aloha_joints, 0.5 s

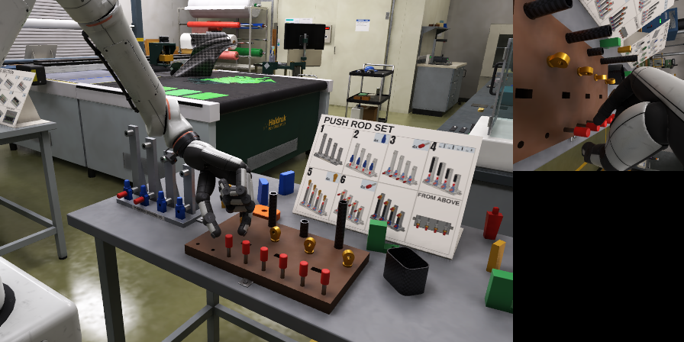R joints -13 33 109 144 -78 -75, 547 -83 68, -46 -45 -76, 71 -71 0, 19, tips 22 38 177, 22 94 178, 9 62 105, -14 57 93, -30 56 84. Torso joints 575. Base. Camera -53 -539 462, 79 51 -33, 55 -83 2
[-0.228, 0.568, 1.894, 2.508, -1.369, -1.310, 0.14, 0.022, 0.038, 0.177, 0.022, 0.094, 0.178, 0.009, 0.062, 0.105, -0.014, 0.057, 0.093, -0.030, 0.056, 0.084, 0.575, 0.000, 0.000, 0.000]

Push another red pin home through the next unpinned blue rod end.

[-0.228, 0.610, 1.893, 2.479, -1.339, -1.279, 0.05, 0.021, 0.046, 0.177, 0.022, 0.083, 0.178, 0.009, 0.062, 0.106, -0.014, 0.057, 0.093, -0.030, 0.056, 0.084, 0.575, 0.000, 0.000, 0.000]
